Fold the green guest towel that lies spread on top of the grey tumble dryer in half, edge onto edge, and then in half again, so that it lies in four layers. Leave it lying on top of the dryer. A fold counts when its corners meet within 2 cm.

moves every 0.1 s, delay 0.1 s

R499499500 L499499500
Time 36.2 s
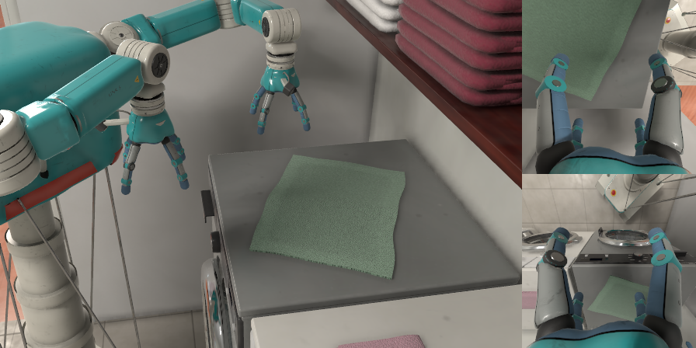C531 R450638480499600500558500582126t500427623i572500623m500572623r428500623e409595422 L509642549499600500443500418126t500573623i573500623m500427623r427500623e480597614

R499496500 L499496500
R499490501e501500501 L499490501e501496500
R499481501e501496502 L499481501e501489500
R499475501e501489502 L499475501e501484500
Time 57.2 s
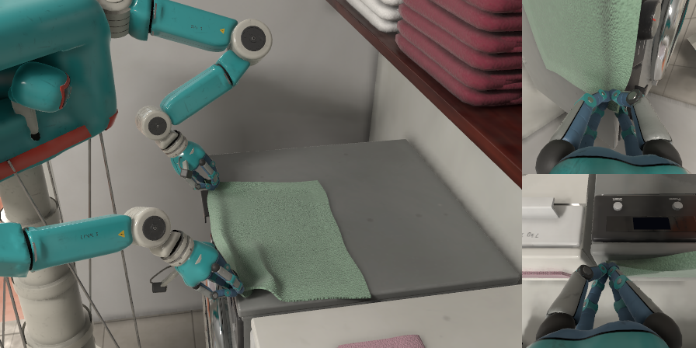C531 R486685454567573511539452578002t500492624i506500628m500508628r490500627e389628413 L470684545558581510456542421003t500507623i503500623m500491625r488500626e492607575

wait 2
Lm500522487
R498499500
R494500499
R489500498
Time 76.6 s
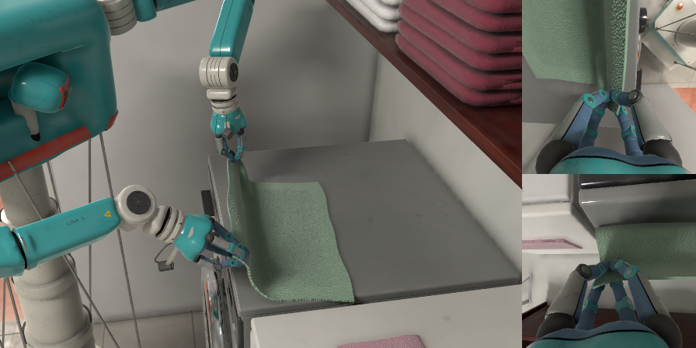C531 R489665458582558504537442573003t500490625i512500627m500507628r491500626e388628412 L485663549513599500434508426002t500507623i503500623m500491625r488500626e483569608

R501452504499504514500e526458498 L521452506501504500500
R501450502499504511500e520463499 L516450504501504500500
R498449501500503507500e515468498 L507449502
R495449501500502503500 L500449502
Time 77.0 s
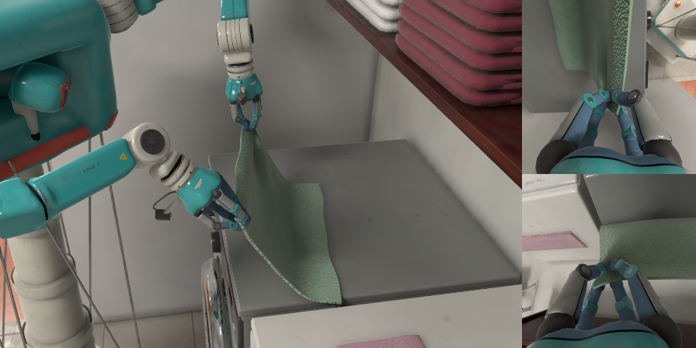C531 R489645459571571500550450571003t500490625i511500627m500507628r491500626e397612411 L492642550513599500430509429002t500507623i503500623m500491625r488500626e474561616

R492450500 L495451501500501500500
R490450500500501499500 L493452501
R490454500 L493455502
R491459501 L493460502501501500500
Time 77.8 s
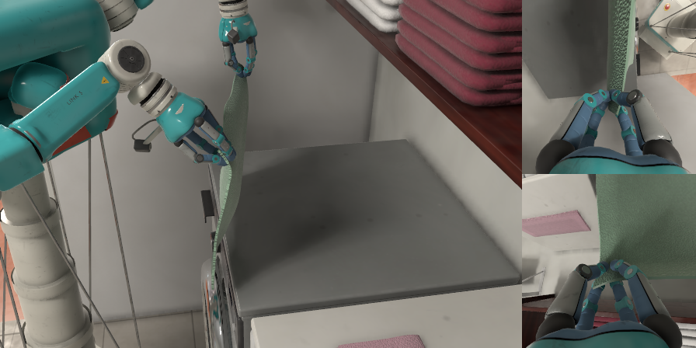C531 R484618459571571498552450570003t500490625i511500627m500507628r491500626e400598409 L489615550513599500428509431002t500507623i503500623m500491625r488500626e467558621

hold
hold
hold
hold
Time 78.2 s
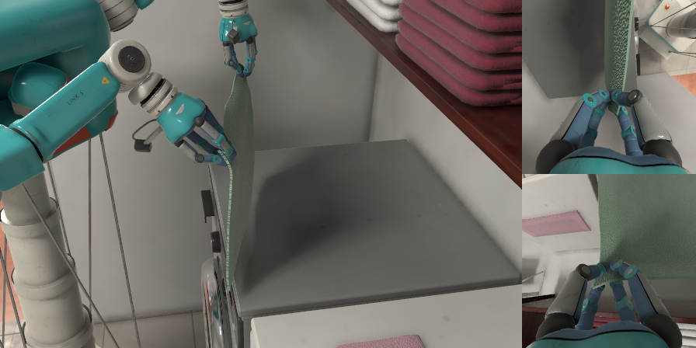C531 R484618459571571498552450570003t500490625i511500627m500507628r491500626e400598409 L489615551513599500428509431002t500507623i503500623m500491625r488500626e467558621

hold
hold
hold
hold
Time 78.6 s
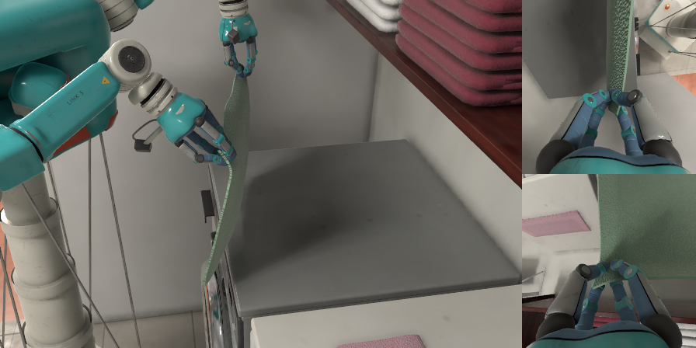C531 R484618460571571498552450570003t500490625i511500627m500507628r491500626e400598409 L489615551513599500428509431002t500507623i503500623m500491625r488500626e467558621

hold
hold
hold
hold
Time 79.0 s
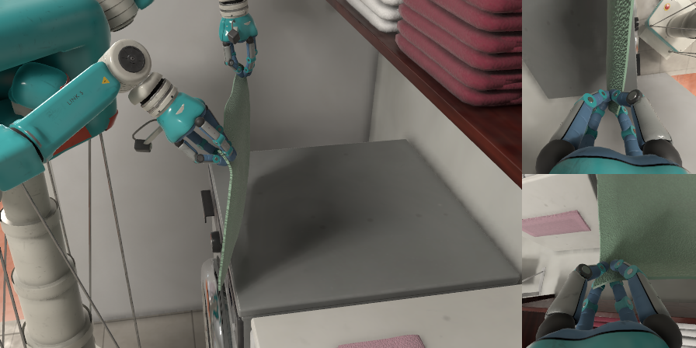C531 R484618460571571498552450570003t500490625i511500627m500507628r491500626e400598409 L489615551513599500428509431002t500507623i503500623m500491625r488500626e467558621

hold
hold
hold
hold
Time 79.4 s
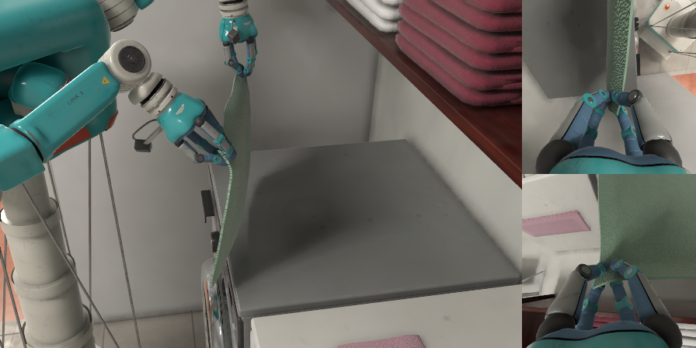C531 R484618460571571498552450570003t500490625i511500627m500507628r491500626e400598409 L489615551513599500428509431002t500507623i503500623m500491625r488500626e467558621

hold
hold
hold
hold
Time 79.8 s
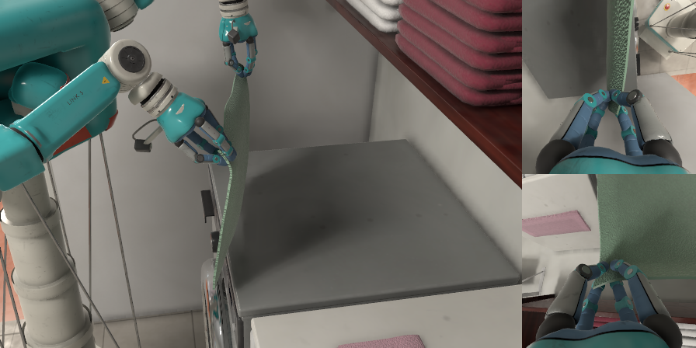C531 R484618460571571498552450570003t500490625i511500627m500507628r491500626e400598409 L489615551513599500428509431002t500507623i503500623m500491625r488500626e467558621

hold
hold
hold
hold
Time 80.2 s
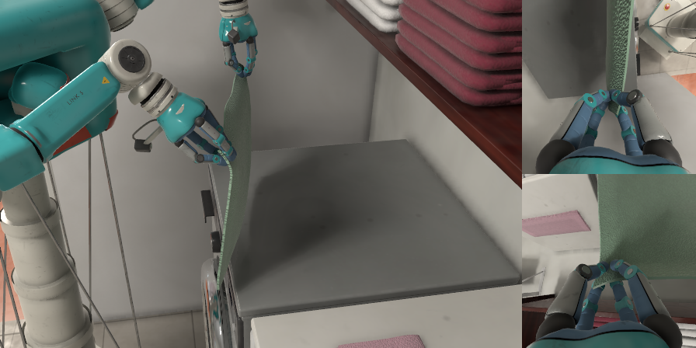C531 R484618460571571498552450570003t500490625i511500627m500507628r491500626e400598409 L489615551513599500428509431002t500507623i503500623m500491625r488500626e467558621

hold
hold
hold
hold
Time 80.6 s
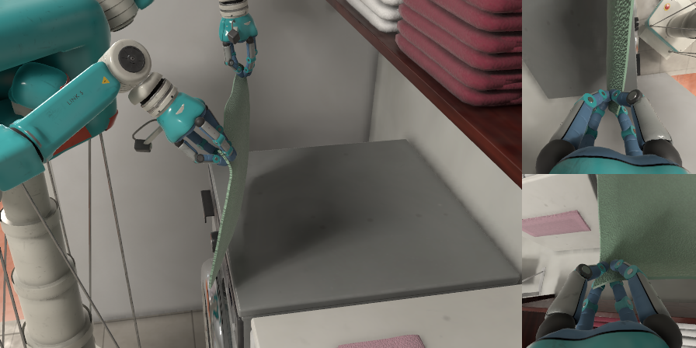C531 R484618460571571498552450570003t500490625i511500627m500507628r491500626e400598409 L489615551513599500428509431002t500507623i503500623m500491625r488500626e467558621

hold
hold
hold
hold
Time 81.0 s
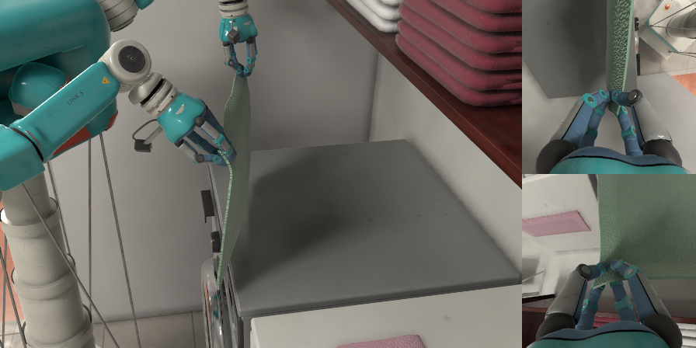C531 R484618460571571498552450570003t500490625i511500627m500507628r491500626e400598409 L489615551513599500428509431002t500507623i503500623m500491625r488500626e467558621

hold
hold
hold
hold
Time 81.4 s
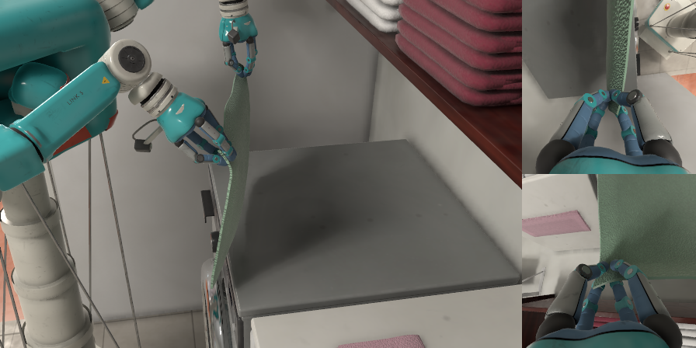C531 R484618460571571498552450570003t500490625i511500627m500507628r491500626e400598409 L489615551513599500428509431002t500507623i503500623m500491625r488500626e467558621

hold
hold
hold
hold
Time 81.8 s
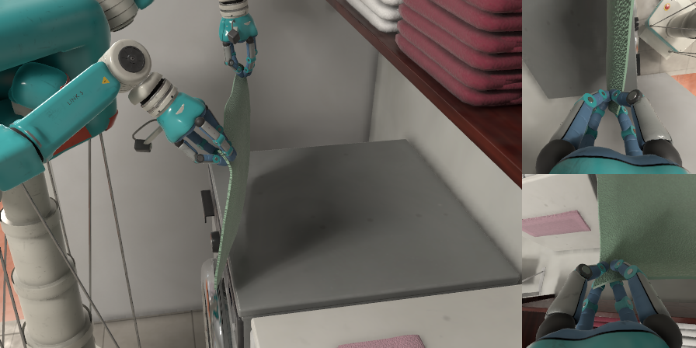C531 R484618460571571498552450570003t500490625i511500627m500507628r491500626e400598409 L489615551513599500428509431002t500507623i503500623m500491625r488500626e467558621

hold
hold
hold
hold
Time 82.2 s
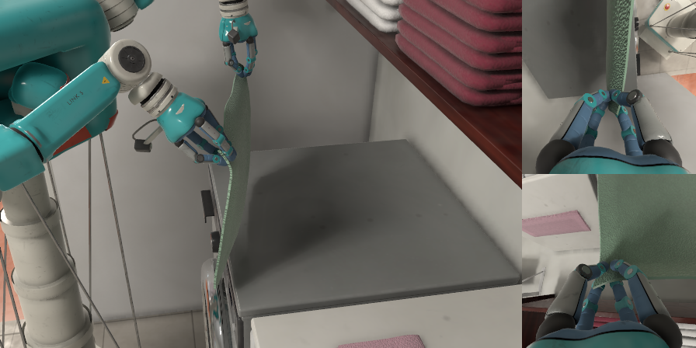C531 R484618460571571498552450570003t500490625i511500627m500507628r491500626e400598409 L489615551513599500428509431002t500507623i503500623m500491625r488500626e467558621

hold
hold
hold
hold
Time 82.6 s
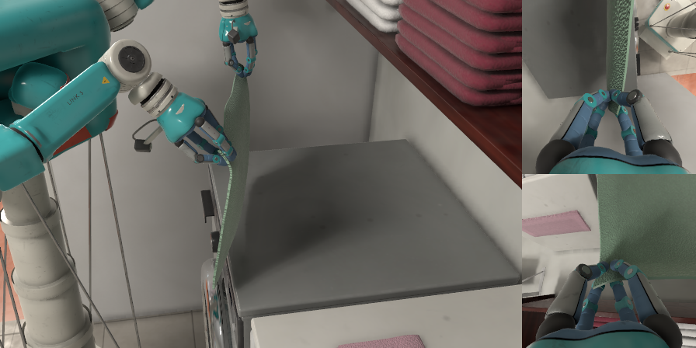C531 R484618460571571498552450570003t500490625i511500627m500507628r491500626e400598409 L489615551513599500428509431002t500507623i503500623m500491625r488500626e467558621

hold
hold
hold
hold
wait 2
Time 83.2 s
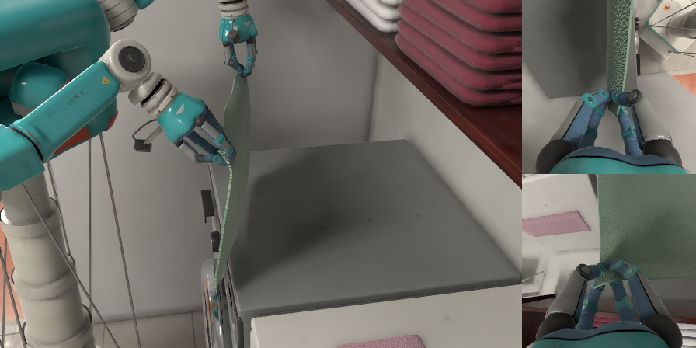C531 R484618460571571498552450570003t500490625i511500627m500507628r491500626e400598409 L489615551513599500428509431002t500507623i503500623m500491625r488500626e467558621

hold
hold
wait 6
R507503499500499500500 L503504500500498500500
R515507499500497500500 L507508500500497500500
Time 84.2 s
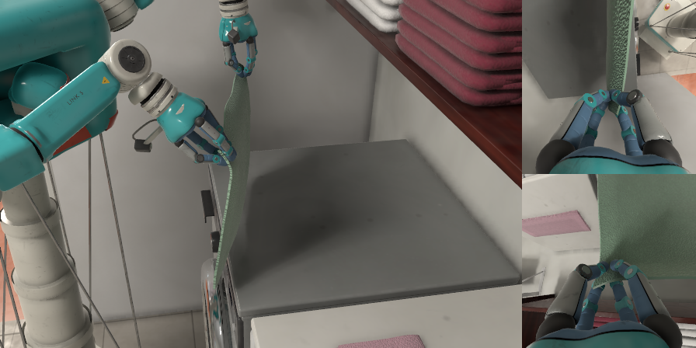C531 R484618459571571498551450570003t500490625i511500627m500507628r491500626e400598409 L489615550513599500428509431002t500507623i503500623m500491625r488500626e467558621

R520509499500496500500 L509510500500496499500
R521510499500496499500 L510511501500496499500
R521511499500497499500 L511512501500497500500
R522513499500497500500 L512513501500497500500
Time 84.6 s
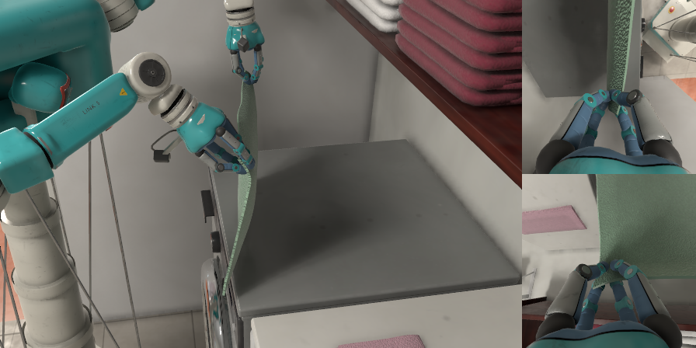C531 R494623459571571503547450573003t500490625i511500627m500507628r491500626e402600412 L494621550513599500433509427002t500507623i503500623m500491625r488500626e470558620

R523516500500498499500 L515516501500498499500e506499494
R523518499500500496500 L519519501500500497500
R524522499500501492500 L524521501500501494500
R526527499500502489500 L529525501501502492500
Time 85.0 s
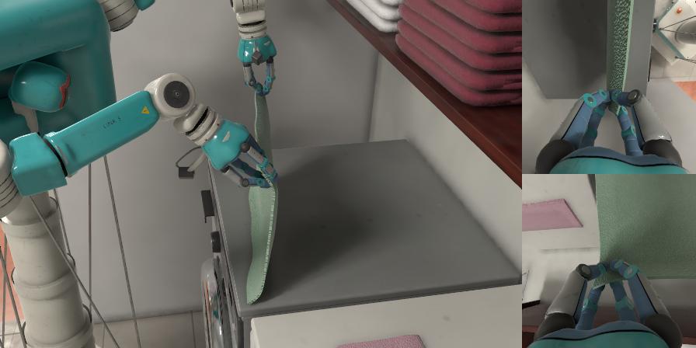C531 R504631459574567504544447573003t500490625i511500627m500507628r491500626e404603418 L502628550517599500434511426002t500507623i503500623m500491625r488500626e472559617

R527531499500503485500 L533528501501503490500
R527533499500503483500 L536530502501503488500
R524533499500503483500 L534532502501503488500
R521534499500503484500 L531532502501503489500
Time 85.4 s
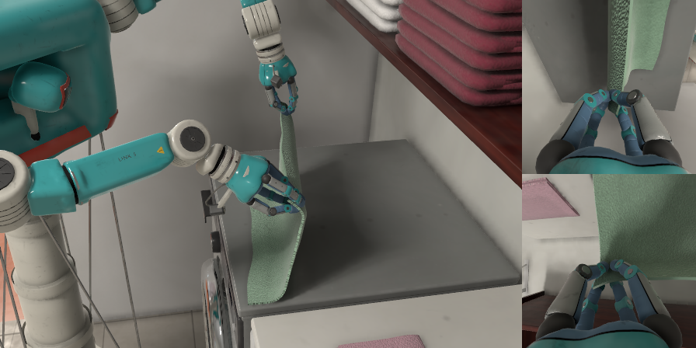C531 R516644459587549500534438571003t500490625i512500627m500507628r491500626e404615427 L517641549532595500434522428002t500507623i503500623m500491625r488500626e478562612

R516533499500503486500 L525531502500503490500e512509487
R510531500500502490500 L517529502500503492500
R502527499500501497500 L507526502
R496524499500500503500 L497525502
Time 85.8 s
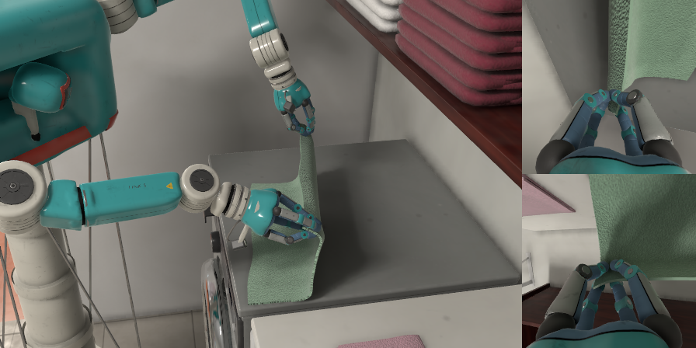C531 R521657459593536498527434570003t500490625i511500626m500507628r491500626e404624438 L526653549542591499434529431002t500507623i503500623m500491625r488500626e482566608

R490520499500500510500 L489523501500500501500
R484518499500500515500 L483521501500500503500
R481517499500500517500 L480521502
R481518500500500517500 L478521502501500502500
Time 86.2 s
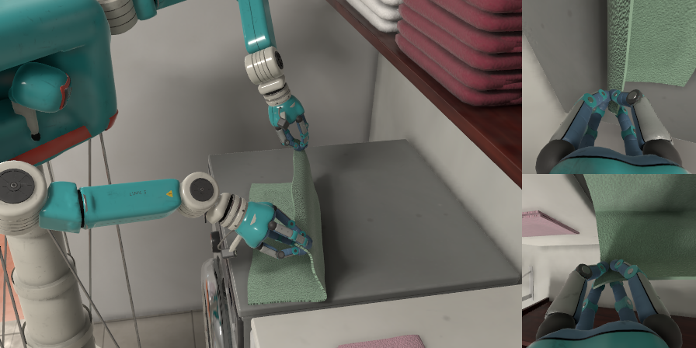C531 R517664459586550498537439570003t500490625i512500627m500507628r491500626e404623436 L521662549539592499434527430002t500507623i503500623m500491625r488500626e484569606

R481519500500500516500 L476523502
R480520499500500515500e500497495 L476524502
R481520499500500513500e499499496 L477523501
R484517499500500510500e499501498 L480520501
